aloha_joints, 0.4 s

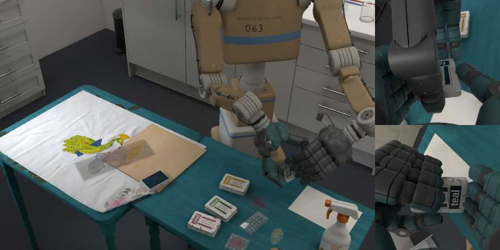R joints 35 4 82 36 -82 118, 673 -43 166, 39 56 -73, -9 -77 -64, 92, tips 0 -60 180, 43 57 183, 14 58 183, -14 58 183, -43 57 183. L joints 60 7 32 63 -86 -27, 673 -25 172, -6 -78 -63, -85 37 -37, 59, tips 0 44 180, 43 -41 184, 14 -41 183, -14 -41 184, -43 -41 183. Torso joints 530. Camera 1686 -539 1147, -79 11 -60, 14 99 -1
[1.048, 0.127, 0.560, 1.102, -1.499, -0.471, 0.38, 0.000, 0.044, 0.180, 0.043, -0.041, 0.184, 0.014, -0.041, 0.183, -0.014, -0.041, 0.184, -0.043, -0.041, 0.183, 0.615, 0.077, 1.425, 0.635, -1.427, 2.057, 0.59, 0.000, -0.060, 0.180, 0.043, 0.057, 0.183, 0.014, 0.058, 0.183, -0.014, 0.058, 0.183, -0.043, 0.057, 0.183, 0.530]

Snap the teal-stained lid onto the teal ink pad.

[1.048, 0.127, 0.559, 1.102, -1.498, -0.472, 0.45, 0.000, 0.051, 0.180, 0.043, -0.048, 0.184, 0.014, -0.048, 0.184, -0.014, -0.049, 0.184, -0.043, -0.048, 0.184, 0.616, 0.078, 1.426, 0.636, -1.428, 2.058, 0.48, 0.000, -0.046, 0.179, 0.043, 0.051, 0.184, 0.014, 0.051, 0.184, -0.014, 0.051, 0.184, -0.043, 0.051, 0.184, 0.530]
